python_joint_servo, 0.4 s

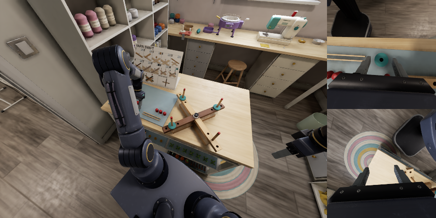R joints -3 8 2 99 -21 75 -40, 406 -261 233, 0 0 -100, -77 64 0, 70. L joints 31 27 -14 93 -22 70 -20, 290 494 59, -40 -8 -91, -19 98 -1, 60. Torso joints 468. Base. Head 37 54. Camera 30 45 673, 47 36 -81, 61 -80 0
right.servo_j([-0.047, 0.138, 0.031, 1.731, -0.368, 1.315, -0.696])
right.gripper.move(0.070)
left.servo_j([0.533, 0.471, -0.247, 1.629, -0.376, 1.218, -0.344])
left.gripper.move(0.060)
torso.move(0.468)
base.move(0.000, 0.000, 0.000)
head.move(0.651, 0.936)

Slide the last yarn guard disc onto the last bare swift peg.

left.servo_j([0.546, 0.533, -0.253, 1.649, -0.383, 1.125, -0.321])
left.gripper.move(0.020)
